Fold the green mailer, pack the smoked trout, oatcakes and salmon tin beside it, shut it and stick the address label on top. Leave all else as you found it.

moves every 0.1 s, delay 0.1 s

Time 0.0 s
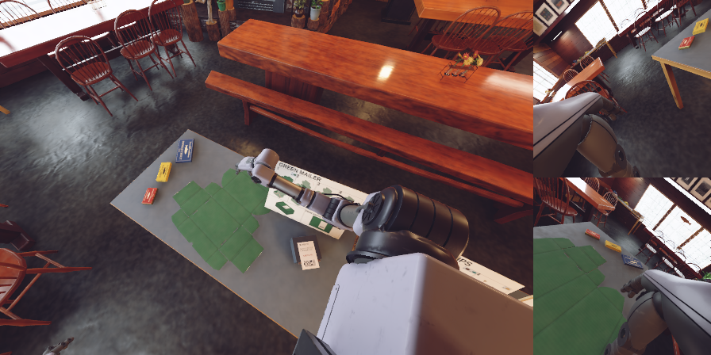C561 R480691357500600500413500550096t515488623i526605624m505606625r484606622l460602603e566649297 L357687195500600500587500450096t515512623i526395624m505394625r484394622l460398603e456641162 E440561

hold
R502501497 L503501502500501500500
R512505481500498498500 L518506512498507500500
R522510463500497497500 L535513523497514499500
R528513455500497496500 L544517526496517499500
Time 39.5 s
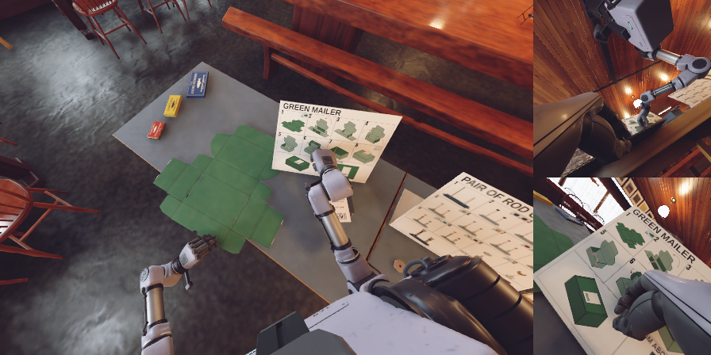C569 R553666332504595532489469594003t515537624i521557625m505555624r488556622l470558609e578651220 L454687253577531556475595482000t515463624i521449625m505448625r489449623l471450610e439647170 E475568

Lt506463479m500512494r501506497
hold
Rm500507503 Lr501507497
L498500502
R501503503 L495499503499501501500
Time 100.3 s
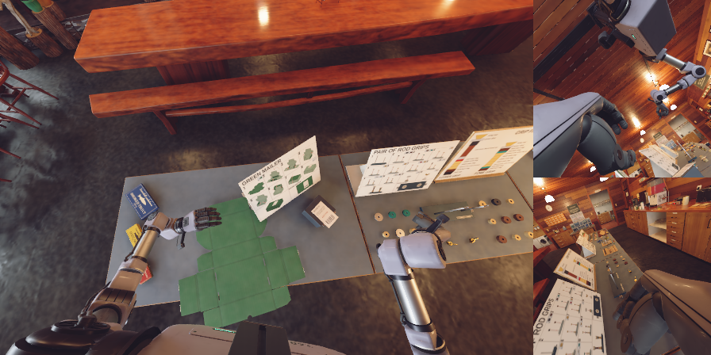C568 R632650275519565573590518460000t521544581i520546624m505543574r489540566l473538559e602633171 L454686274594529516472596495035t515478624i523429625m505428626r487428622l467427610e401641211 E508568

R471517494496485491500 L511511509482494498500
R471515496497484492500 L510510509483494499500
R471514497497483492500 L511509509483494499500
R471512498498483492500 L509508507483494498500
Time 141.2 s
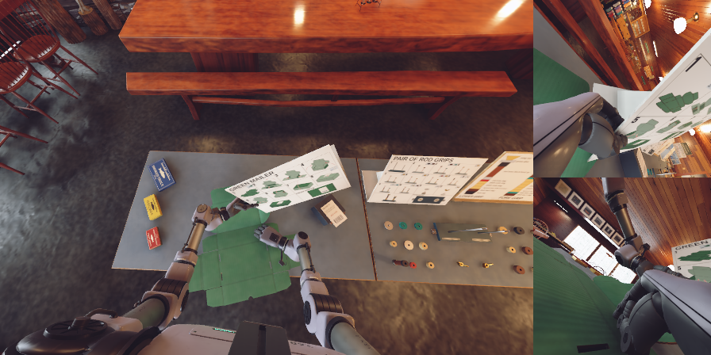C568 R490739266439573530435431532000t521544580i520547625m505543574r489540566l473538559e544651206 L492701296598488485482468407000t513453622i521442624m505439624r488437622l470442609e433652215 E508568

L520512523479492518500
L519516524478493521500
L518519525477494521500
L513514517484495515500
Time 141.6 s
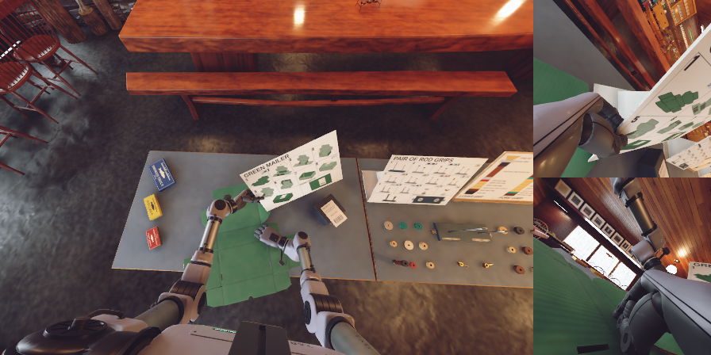C568 R490739266439573530435431532000t521544580i520547624m505543574r489540566l473538559e544651206 L499708307599513495504440420000t513453622i521442624m505439624r488437622l470442609e446653214 E508568

hold
hold
hold
L500499500
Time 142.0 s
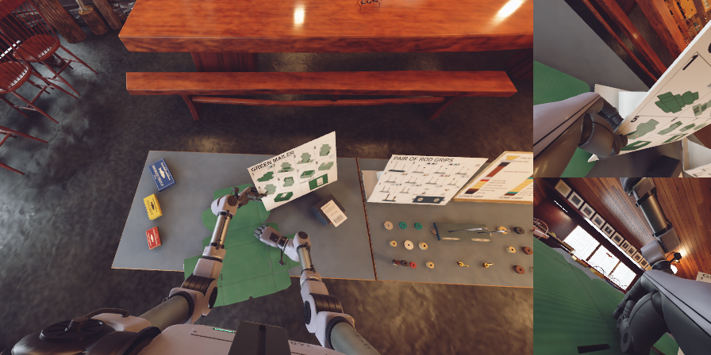C568 R490739266439573530435431533000t521544580i520547625m505543574r489540566l473538559e544651206 L502711310598522496512433426000t512453622i521442624m505439624r488437622l470442609e454652217 E508568

L499499499500500499500
L493493491507502492500
L485486480516504484500
L480482474520505479500
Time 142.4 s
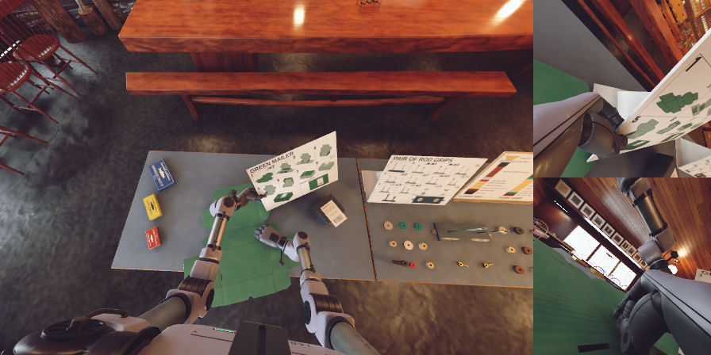C568 R490739266439573530435431533000t521544580i520547625m505543574r489540566l473538559e543651206 L500709308599515496506439421000t513453622i521441624m505439624r488437622l470442609e452652216 E508568

L479485472521507478500
L478490472521509478500
L477492472521510478500
L489498487508504491500
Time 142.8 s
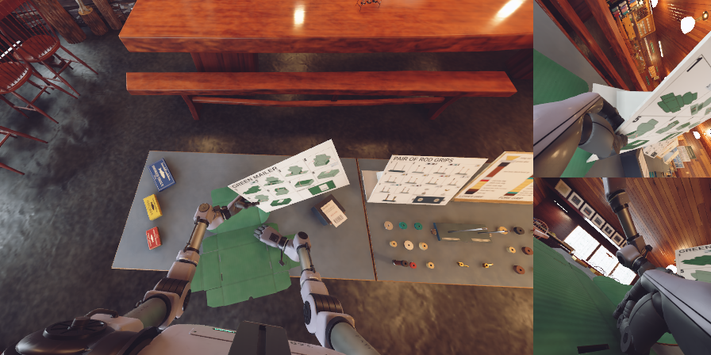C568 R490739266439573530435431532000t521544580i520547625m505543574r489540566l473538559e544652206 L492702297598486485481468407000t513453622i522441624m505439624r488437622l470442609e434652215 E508568

L506504507491497507500
L520507519481493517500
L521511522479492520500
L520515523478493521500
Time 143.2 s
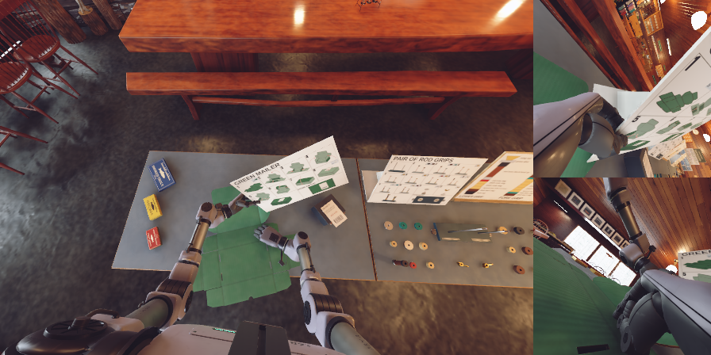C568 R490739266439573530435431532000t521544580i520547624m505543574r489540566l473538559e544651206 L495704301600497491490455411000t513453622i521441624m505439624r488437622l470442609e436652215 E508568

L520518523478494521500
L510509510490497510500
L494493489507501493500
Ri498475486 L481483476517504482500
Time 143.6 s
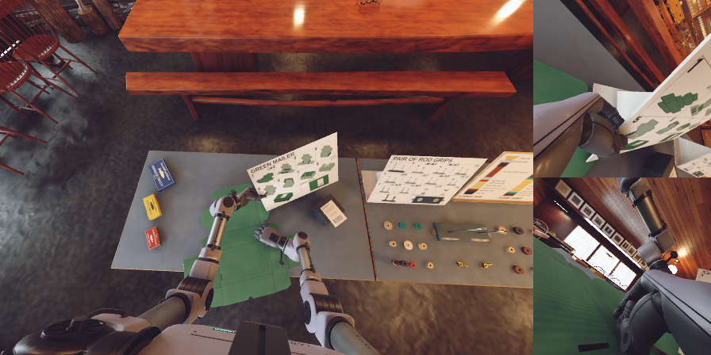C568 R490739266439573530435431533000t521544580i520548625m505543574r489540566l473538559e543651206 L501709308599515495506438422000t513453622i521441624m505439624r488437622l470442609e451652216 E508568

L478485472520506478500t507469480r500503500
L478490472521509478500
L477492472521510478500
L485496483512505487500m500511495r500504499l500502500
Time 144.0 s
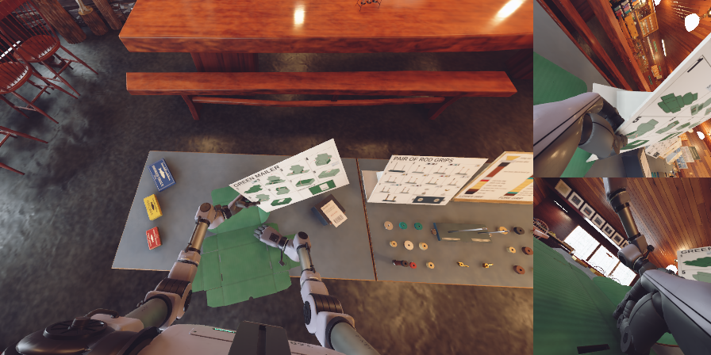C568 R490739266439573530435431532000t521544580i520547624m505543574r489540566l473538559e544652205 L493702297598488485482466407000t512453622i522441624m505439624r488437622l470442609e435652215 E508568

L503503503495498504500
L519507517482493516500
L522510521478492519500
L520515522478493520500
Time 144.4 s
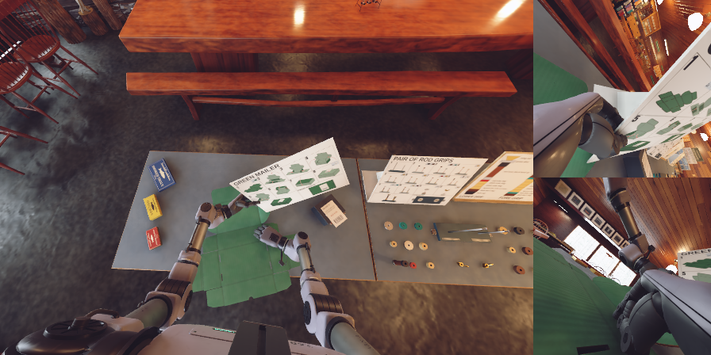C568 R490739266439573530435431533000t521544580i520547624m505543574r489540566l473538559e544651205 L495703301599496490489457411000t512453622i521441624m505439624r488437622l470442609e436652215 E508568

Ri498477487 L521518523478493521500
L514512513486495514500r500505499l500503499
L497497493503500496500
L483485478516504483500
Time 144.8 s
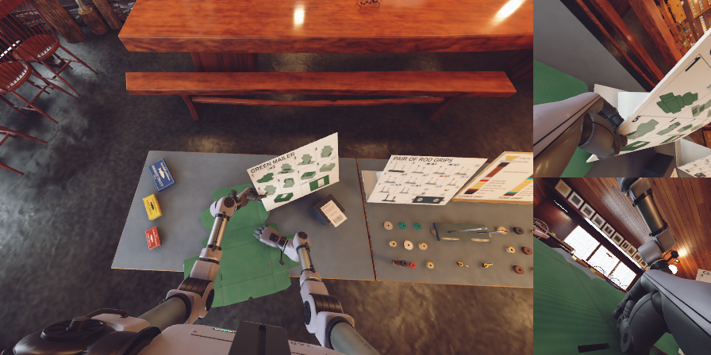C568 R490739266439573530435432533000t521544580i520547625m505543574r489540566l473538559e543651206 L501709309599517496507437422000t512453622i521441624m505439624r488437622l470442609e452652216 E508568

L478484472520506478500
L479489471520508478500
Ri498477487 L478492472521510478500l500502500
L483495479515507484500
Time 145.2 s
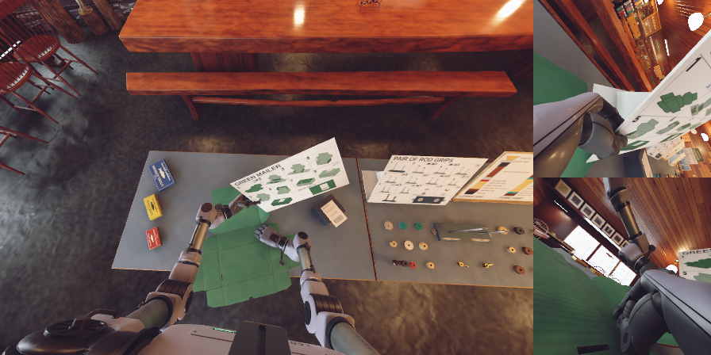C568 R490739266439573530435432533000t521544580i520547624m505543574r489540566l473538559e544652205 L493702298598489486484465408000t512453622i521441624m505439624r488437623l470442609e436652214 E508568

Ri498478487 L499502499498499500500
L516507515483494514500
L522509521478492519500m500510496r500506498l500503499
L521514522478492521500
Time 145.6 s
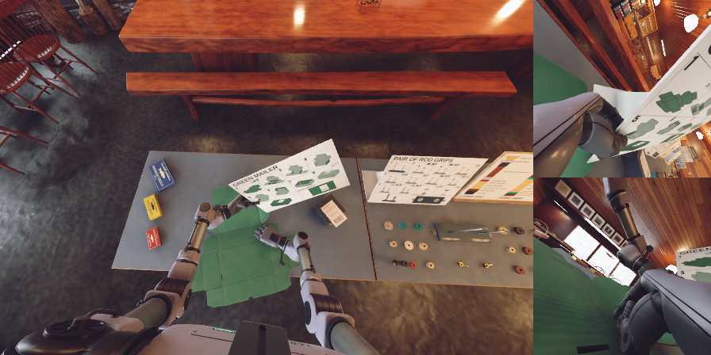C568 R491739266439573530435431533000t521544580i520547625m505543574r489540566l473538559e544652205 L495703300599494489488458410000t512453622i521441624m505439624r488437623l470442609e435652215 E508568

Ri498476486 L520517523478493521500
L516514517483495516500
L501500498499499500500l500502499
L486487481514503485500
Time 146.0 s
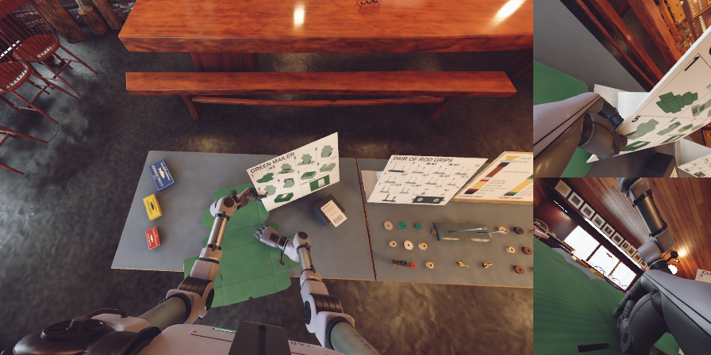C568 R491739266438573530435431533000t521544580i520548625m505543574r489540566l473538559e543651206 L502710309598517496507437423000t512453622i521442624m505439624r488437623l470442609e452652216 E508568

Ri498475486 L478483473519505479500
Ri498475486 L477487471520508477500l500501500
L477491472521510478500
Ri498476486 L481494478517507483500
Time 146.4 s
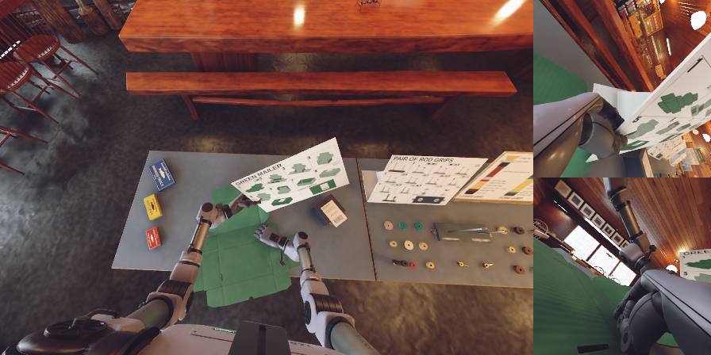C568 R490739266438573530435431532000t521544580i520547624m505543574r489540566l473538559e544651206 L494702298599490487484463408000t512453622i521441624m505439624r488437622l470442609e437652214 E508568

L496501495501501497500
L513506513486495512500
L522509521479492519500
Ri498478487 L521513522478492521500
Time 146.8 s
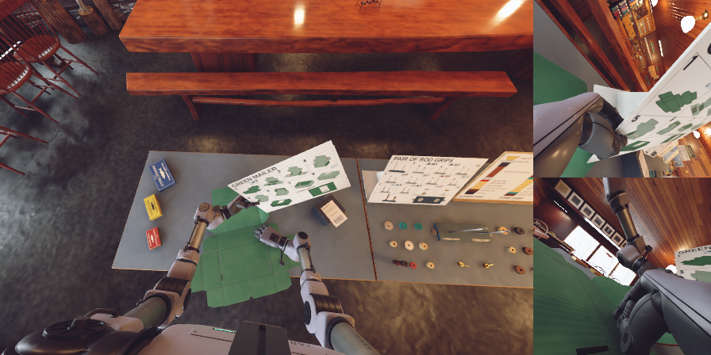C568 R490739266439573530435431533000t521544580i520547624m505543574r489540566l473538559e544651205 L494703300599493488486460409000t512453622i521442624m505439624r488437622l470442609e434652216 E508568

L520517523478493521500
L518516520481494519500
L504503502496498504500
L488489483512503487500
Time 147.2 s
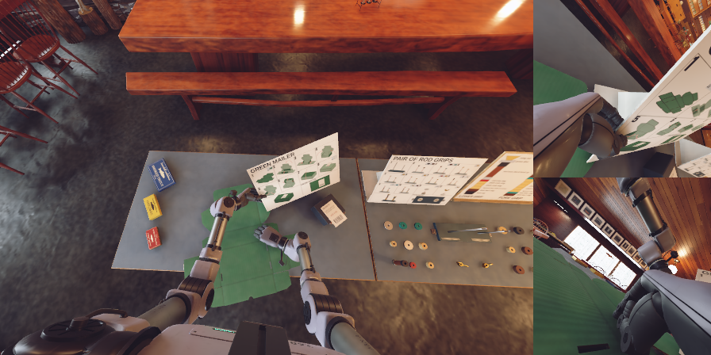C568 R491739266439573530435432533000t521544580i520548625m505543574r489540566l473538559e543651205 L502710309598518496508436423000t512453622i521442624m505439625r488437622l470442609e452652216 E508568

L478483474519505479500
Ri498476486 L477486471521507477500
Ri498476486 L477491471521509478500
Ri498475486 L478493475519509481500
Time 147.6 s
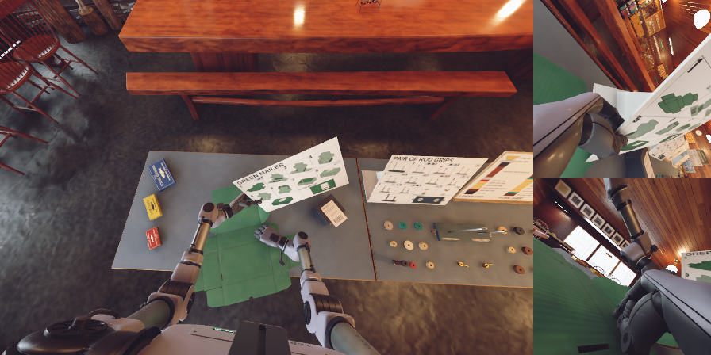C568 R491739266439573530435431532000t521544580i520547625m505543574r489540566l473538559e544652205 L494703299599491488486462409000t512453622i521441624m505439625r488437622l470442609e438652214 E508568

L492499491505502494500
L510505511488495510500
Ri498477487 L522508520480492518500
L522513522478492520500
